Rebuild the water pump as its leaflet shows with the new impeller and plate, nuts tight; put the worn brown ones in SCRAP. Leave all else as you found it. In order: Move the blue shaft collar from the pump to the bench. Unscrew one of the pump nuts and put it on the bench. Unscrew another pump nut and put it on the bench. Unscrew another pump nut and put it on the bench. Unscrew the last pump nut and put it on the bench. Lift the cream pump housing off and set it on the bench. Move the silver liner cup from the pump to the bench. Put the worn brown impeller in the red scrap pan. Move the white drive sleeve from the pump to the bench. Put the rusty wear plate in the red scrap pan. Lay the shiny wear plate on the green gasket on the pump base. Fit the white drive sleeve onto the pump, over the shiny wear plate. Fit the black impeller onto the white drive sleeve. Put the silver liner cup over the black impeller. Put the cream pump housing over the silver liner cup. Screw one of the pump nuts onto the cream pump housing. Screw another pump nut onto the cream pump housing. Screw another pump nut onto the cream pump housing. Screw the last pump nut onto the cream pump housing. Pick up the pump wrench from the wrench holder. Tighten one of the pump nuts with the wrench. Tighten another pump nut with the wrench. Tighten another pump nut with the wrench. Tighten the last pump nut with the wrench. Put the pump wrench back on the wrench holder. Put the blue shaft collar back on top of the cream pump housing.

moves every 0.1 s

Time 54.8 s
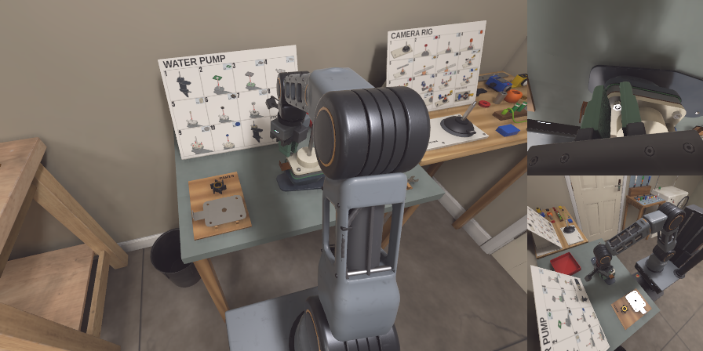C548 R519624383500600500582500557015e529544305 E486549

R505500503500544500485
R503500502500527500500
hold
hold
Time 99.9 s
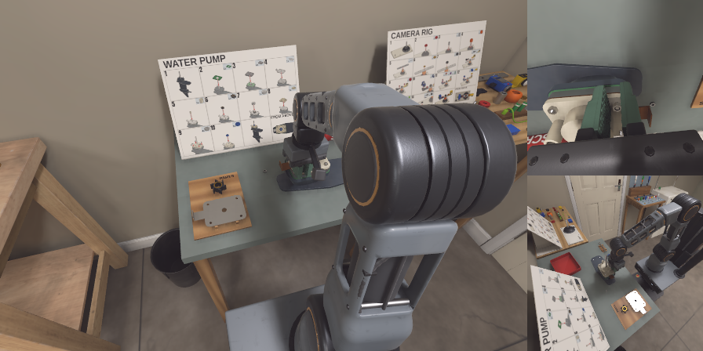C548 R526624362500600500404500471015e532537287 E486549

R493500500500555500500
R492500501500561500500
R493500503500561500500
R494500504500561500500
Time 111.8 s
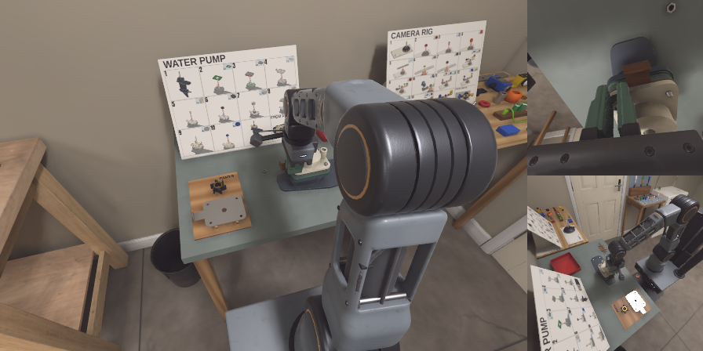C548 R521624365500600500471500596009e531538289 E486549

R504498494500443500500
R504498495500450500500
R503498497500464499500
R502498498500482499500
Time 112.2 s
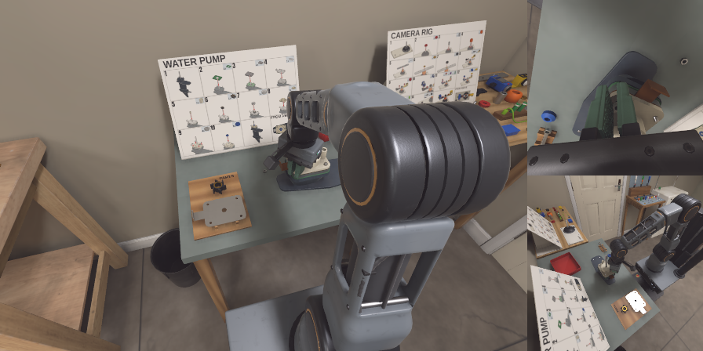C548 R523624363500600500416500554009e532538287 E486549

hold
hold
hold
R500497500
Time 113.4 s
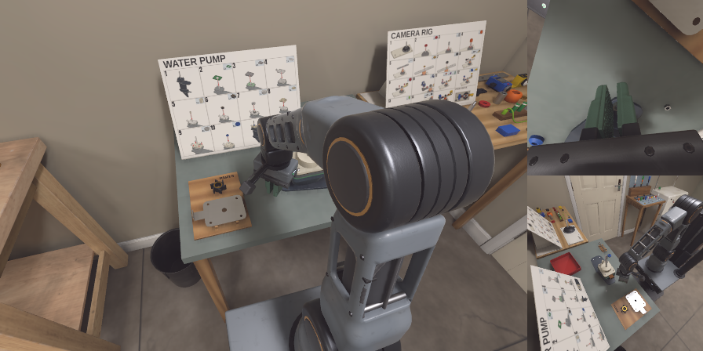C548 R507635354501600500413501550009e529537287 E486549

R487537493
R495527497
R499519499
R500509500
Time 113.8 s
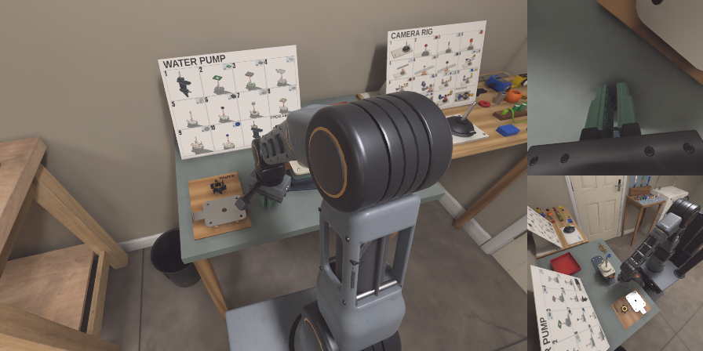C548 R505646353500600500413500550009e526539293 E486549

R500503500
hold
R500501500
R500501500500500500511
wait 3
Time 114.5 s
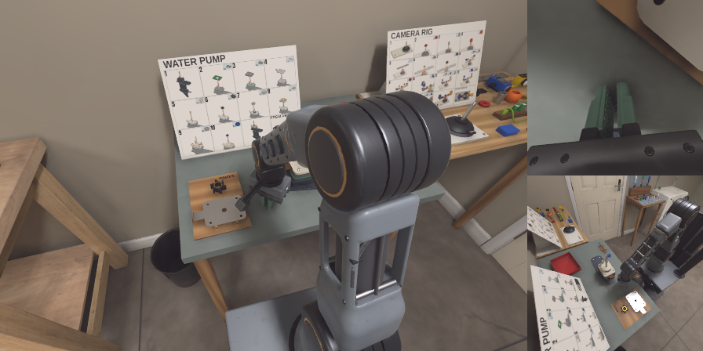C548 R505646353500600500413500550011e525540293 E486549

hold
hold
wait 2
R500494500
R501487500
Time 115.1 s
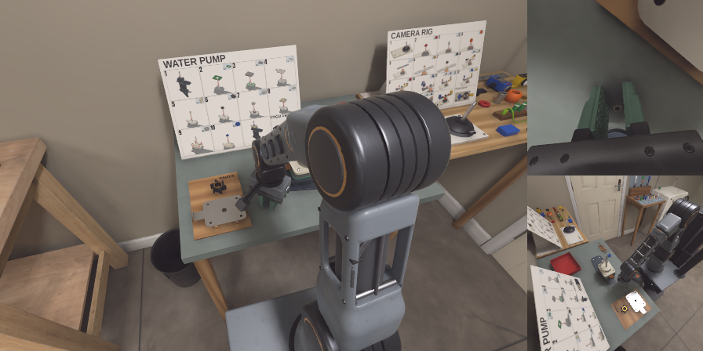C548 R505645352500600500413500550020e526539293 E486549

R504478501500498500500
R510472502500495500500
R522470503500489500500
R534471504500483500500
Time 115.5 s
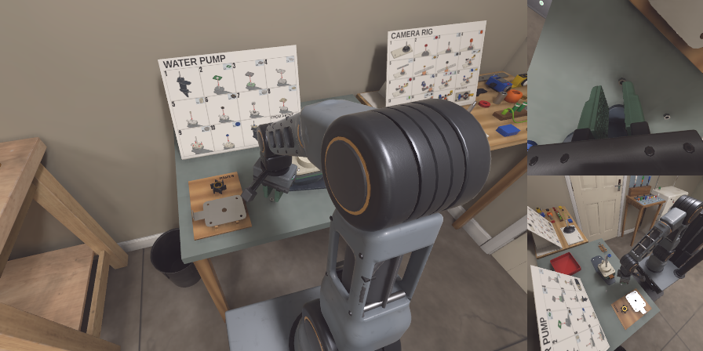C548 R510634353500600500410500543020e529537286 E486549

R543471505501479500500
R546470506501477500500
R548470508501476500500
R549473511500475499500
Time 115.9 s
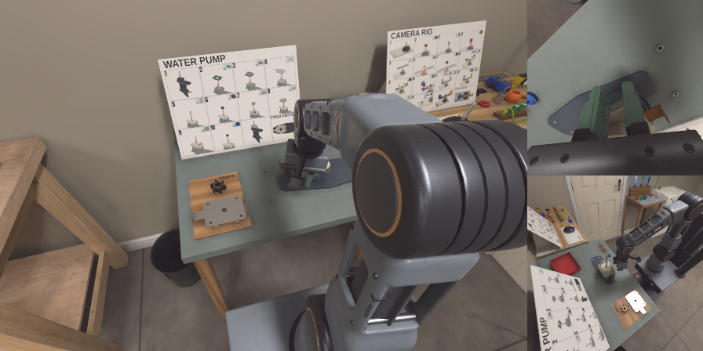C548 R528622356499600502401499512020e533536279 E486549

R546480518500475500500
R541489524500477501500
R531497524500482501500
R520501519501487501500
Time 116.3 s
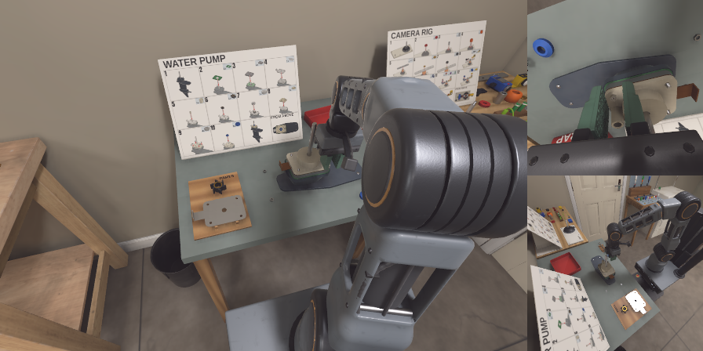C548 R545616364497600501402497480020e536537285 E486549

R510502511501493500500
hold
hold
hold
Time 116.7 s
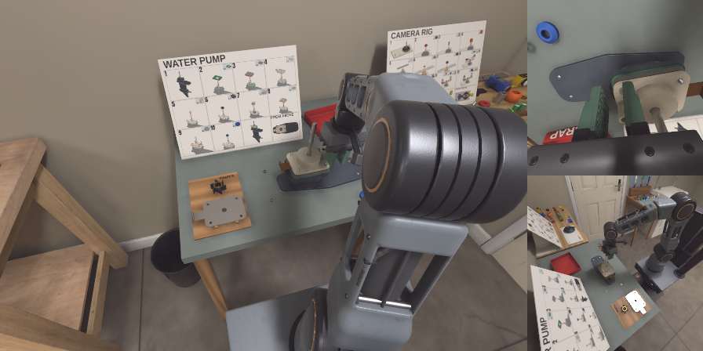C548 R547617367497600502403497474020e537538288 E486549

R498506501
R496512502
R495515503
R496514503500499500500
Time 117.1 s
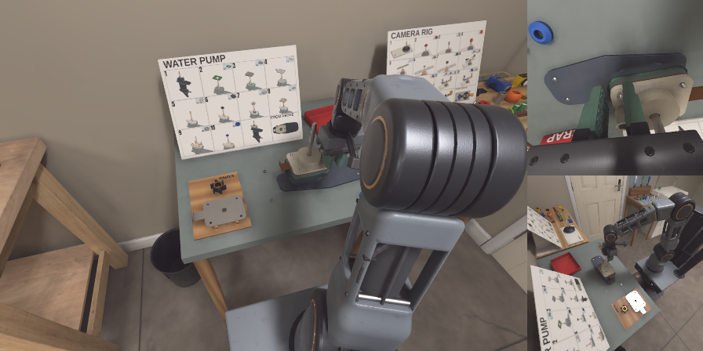C548 R546620367497600502403497474020e537538290 E486549

R497514501
R499513500500500500500
R500509500
hold
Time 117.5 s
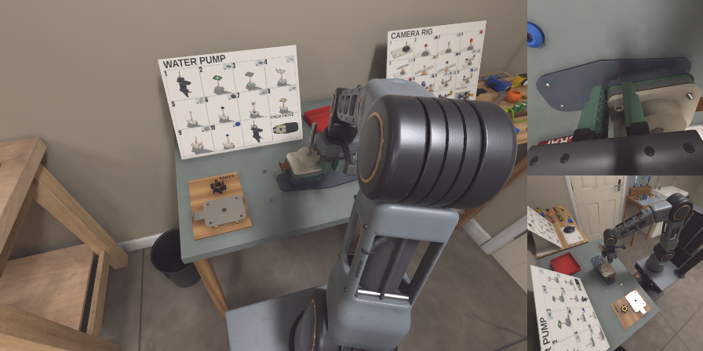C548 R545625368497600502404497473020e537539292 E486549

hold
R500500500
R500499500499500500480
hold
R500500500500500500500
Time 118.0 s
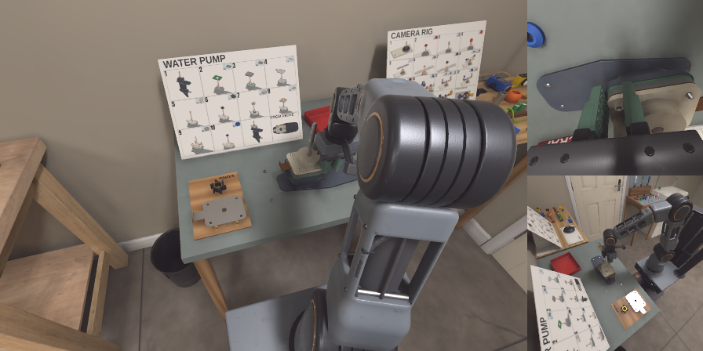C548 R545625368497600501404497474020e537539292 E486549

R500500500
hold
hold
hold
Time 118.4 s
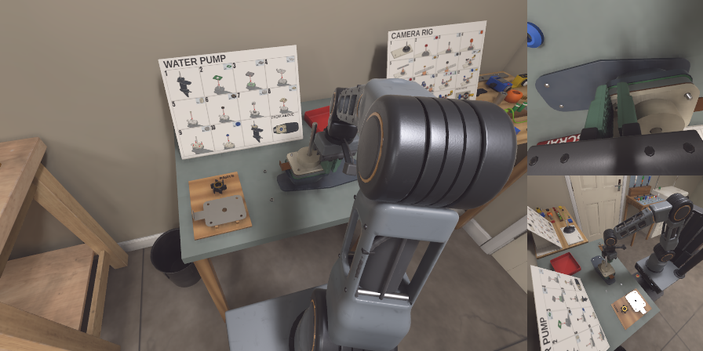C548 R545625368497600501404497473009e537539292 E486549

hold
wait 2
R504500501501478500500
R506500503502455499500
R507500504502445499500
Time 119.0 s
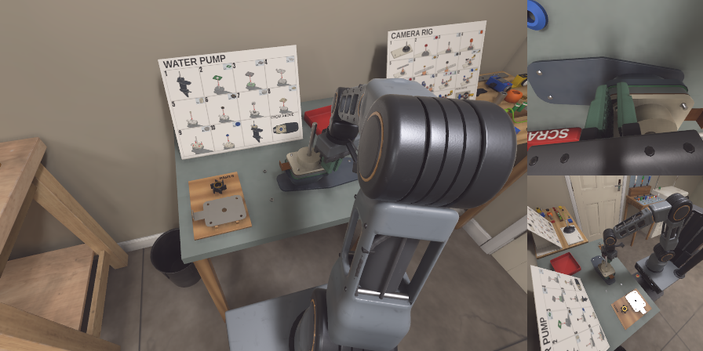C548 R546625368496600501416498445009e537539292 E486549

R506499505502445499500
R505499506502444499500
R504499507503444498500
R502499507503444499500
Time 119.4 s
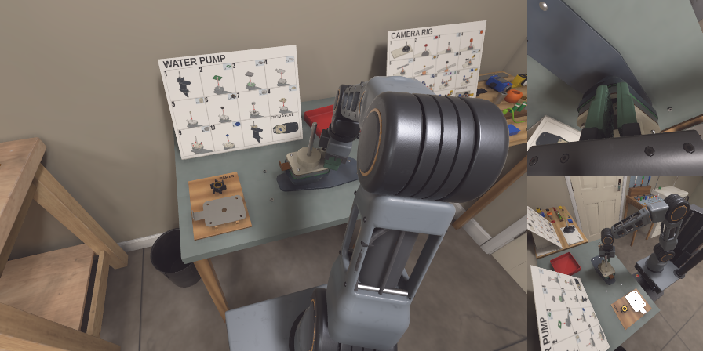C548 R548625370496600501481500402009e538540295 E486549

R501499507503446499500
R501499505502457499500
R500499504502470499510
R501500502501484499506
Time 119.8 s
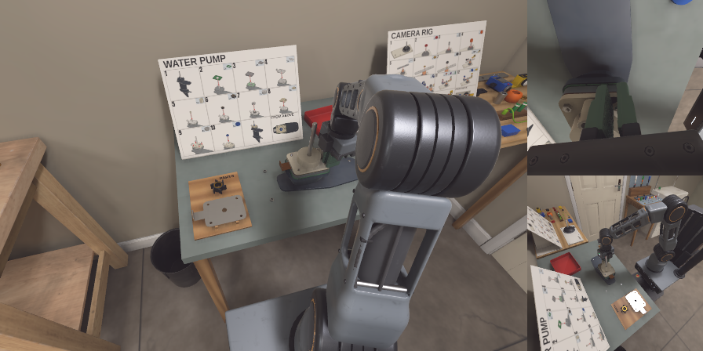C548 R547625372497600501542502409009e538540296 E486549

R501500501501494500500
hold
hold
hold
hold
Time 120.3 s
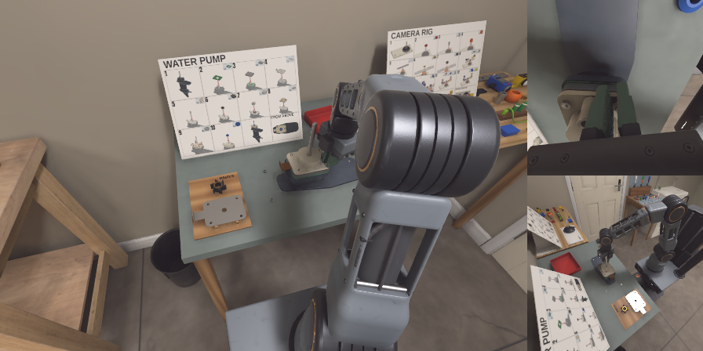C548 R547625373496600501547503412009e538540296 E486549

hold
hold
hold
R500500500500504500500
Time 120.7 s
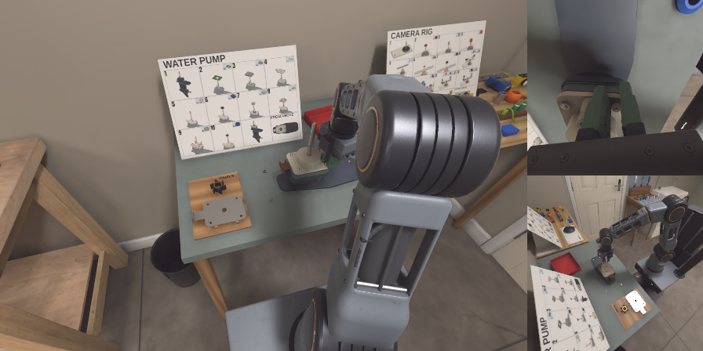C548 R548625373496600501547503412015e538540296 E486549

R501500498499525500500
R502500495498547500500
R501500493498559501500
R499500493498562501500
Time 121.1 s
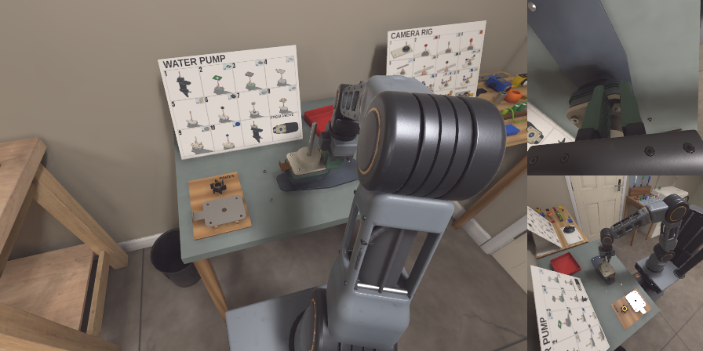C548 R548625371497600501494501400014e538540295 E486549

R498499494498562501500
R496500494498561501500
R495500494498561501500
R494500496498561501500
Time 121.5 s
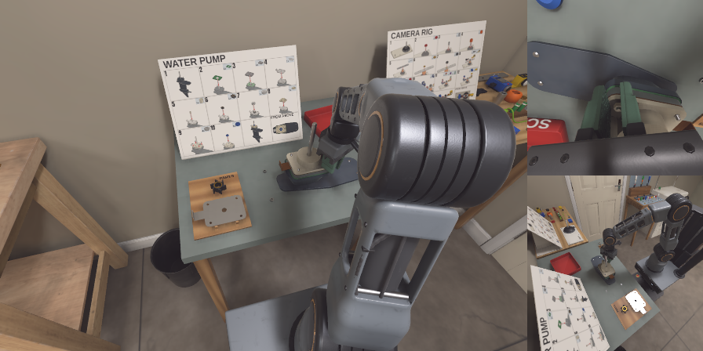C548 R546625368497600502418499442015e537539292 E486549

R494499497498555501500
R494500499498544501485
R496500499498526501500
R499500500499510500500
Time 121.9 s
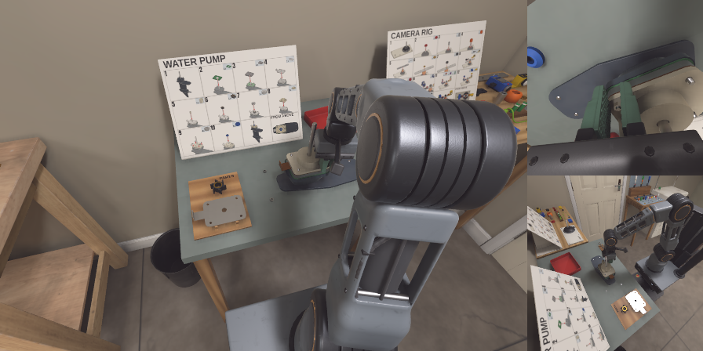C548 R544625367497600501400497502015e537539291 E486549

R500500500500502500500
hold
hold
R502500501500496499500
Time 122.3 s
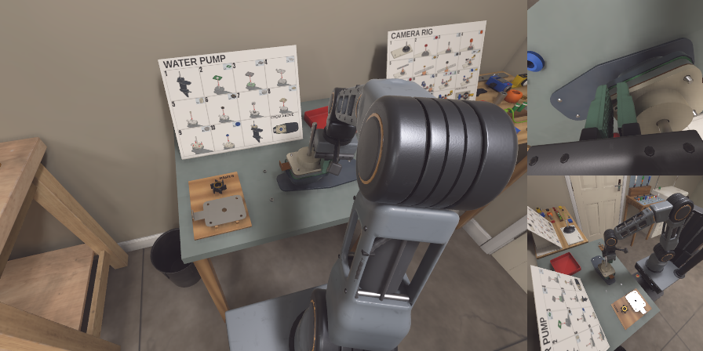C548 R544625367496600502400496503009e537539291 E486549

R505500501501475499500
R507500502502452499500
R508500504502441499500
R508500505502439499500
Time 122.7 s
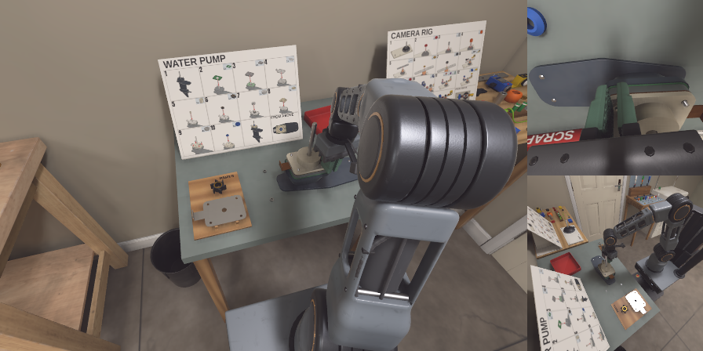C548 R546625368496600501413497450009e537539292 E486549

R506500506503438499500
R505500507503437499500
R503500508503438498500
R502500508503440498500
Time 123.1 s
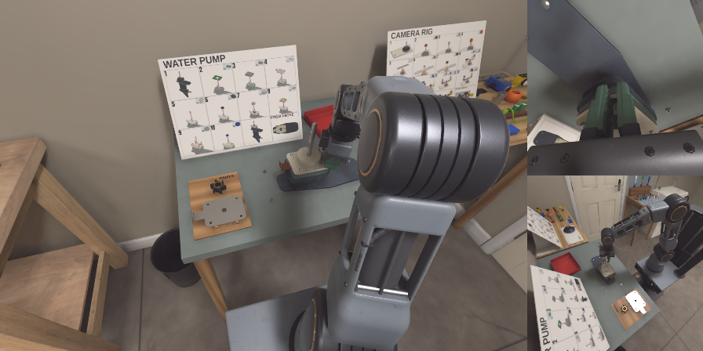C548 R548625370496600501485500401009e538540295 E486549

R500500507503446499500
R499500506502455499500
R500500503501473500500
R500500501501490500500
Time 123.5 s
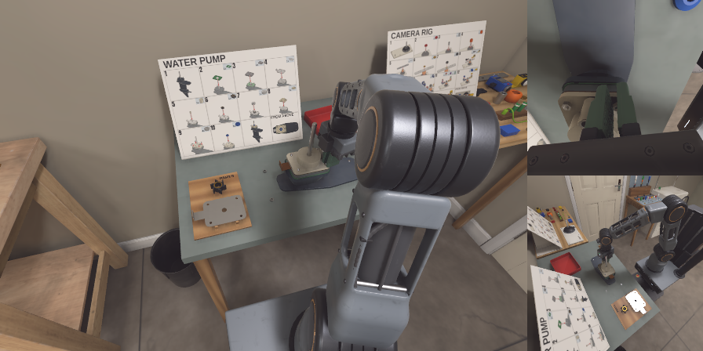C548 R547625373497600501546502411009e538540297 E486549

R501500500
hold
R501500500500501500510
R501500500500501500506
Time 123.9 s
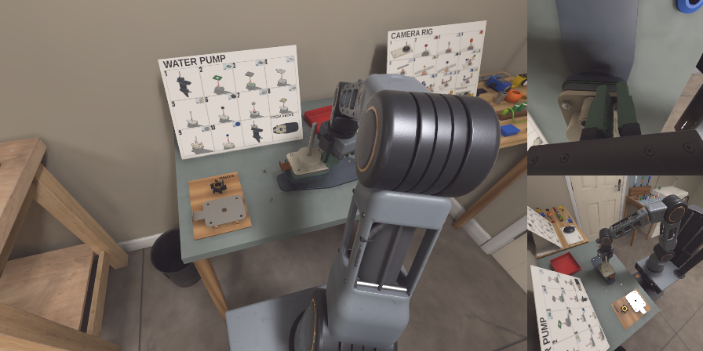C548 R547625373497600501547502412010e538540296 E486549

hold
hold
R499500501500504500500
R500500497499525500500
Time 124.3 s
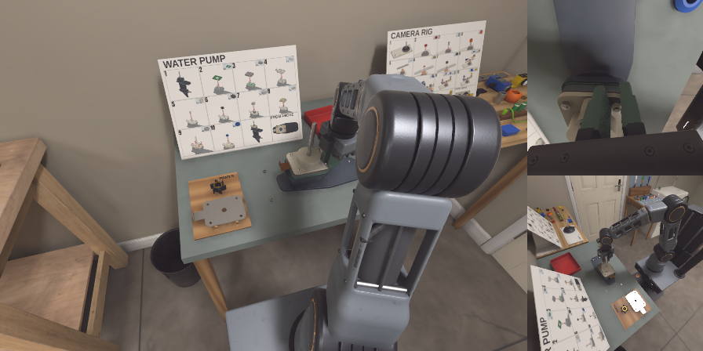C548 R548625372497600501542503409015e538540296 E486549

R500500495498547501500
R500500494498559501500
R499500493498562501500
R498500494498562500500
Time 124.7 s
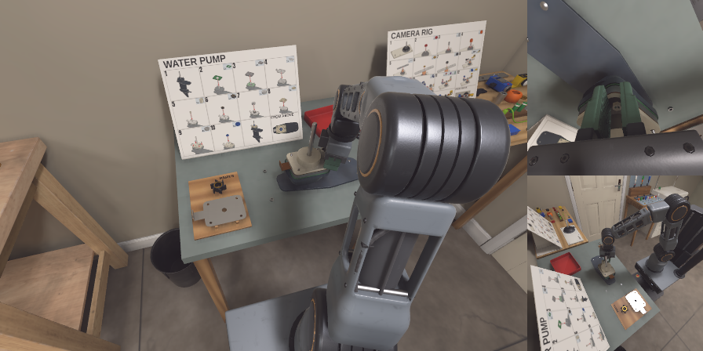C548 R547625370497600501460500408015e538539294 E486549

R497500494498561501500
R495500495498561501500
R494499496498560501500
R493499497498554501500
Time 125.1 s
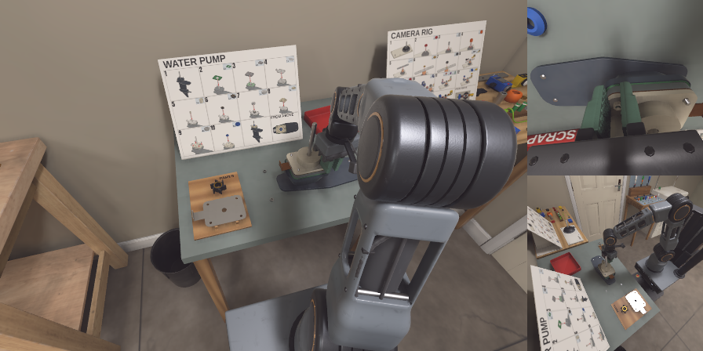C548 R545625368497600502404498471015e537539292 E486549

R494500498498545501485
R497501499499527501500
R499500501
R500500501500502500500
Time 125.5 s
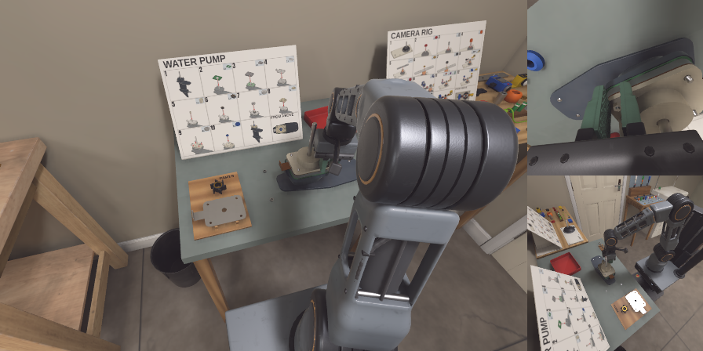C548 R544625367497600502400497503013e536539291 E486549

hold
hold
R501500501499496500500
R503500501500475499500
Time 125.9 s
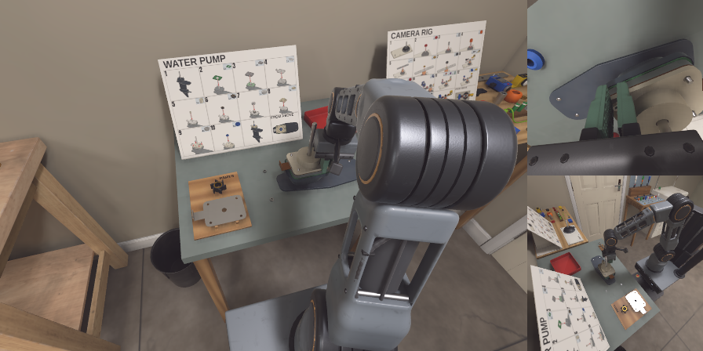C548 R544625367497600501400497498009e536539291 E486549

R506500502502453499500
R507500504502441499500
R506500505502439499500
R505500506503439499500
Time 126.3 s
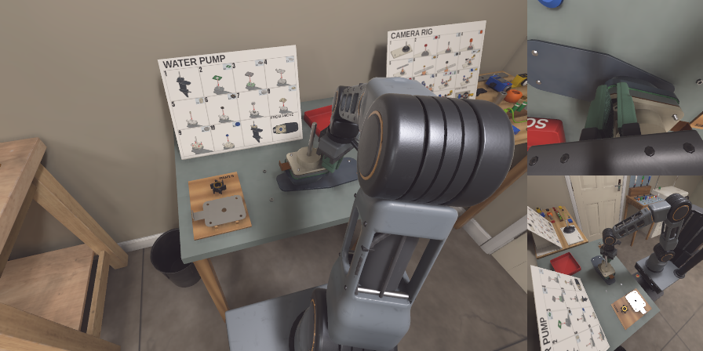C548 R547625369497600501435498424009e537539293 E486549

R504500507503438499500
R502500508503438499500
R501500508502440499500
R499500507502446499500
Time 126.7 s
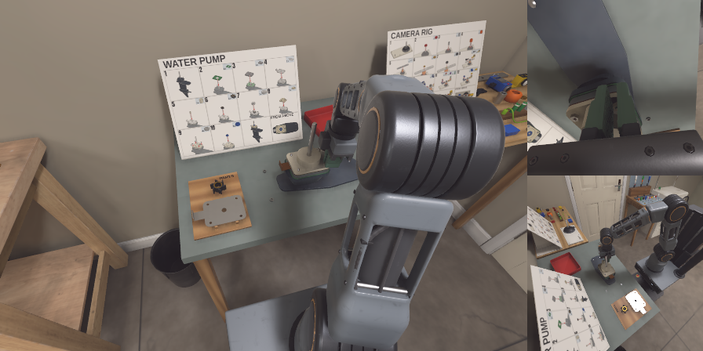C548 R548625372497600500516501401009e538540295 E486549

R498500506502455499510
R499500503502474500506
R499500501501490500500
R500500500501499500500
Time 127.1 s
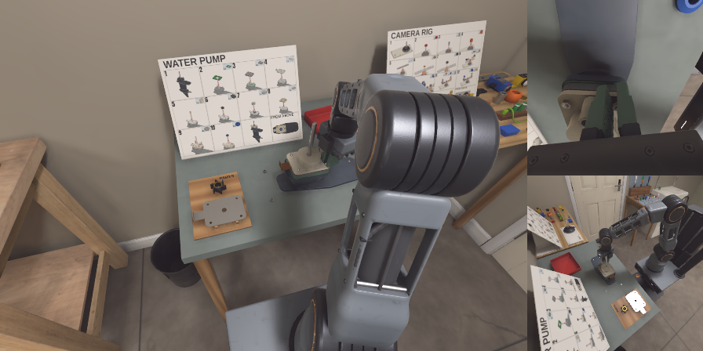C548 R547625373497600501548502412011e538540296 E486549

hold
hold
R500500501500504500500
R500500498499525501500
